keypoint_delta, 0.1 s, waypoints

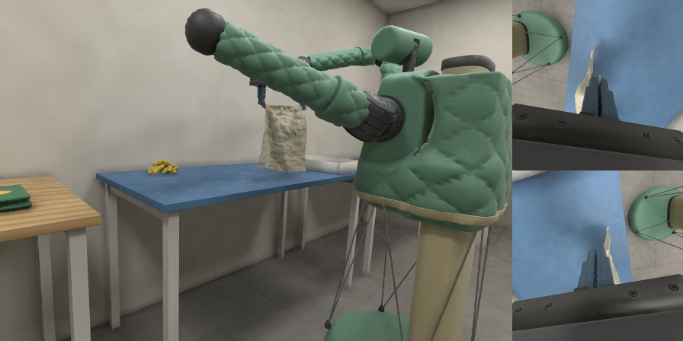R 239 -122 1523, 12 99 8, 69 -2 -72, 2. L 18 -123 1308, 2 100 -1, -70 2 72, 2. Base. Camera 1040, 1 14 99, 100 -4 0

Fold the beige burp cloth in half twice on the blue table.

R488522508494499506500500500 L486522507501499500494500506 B500499500
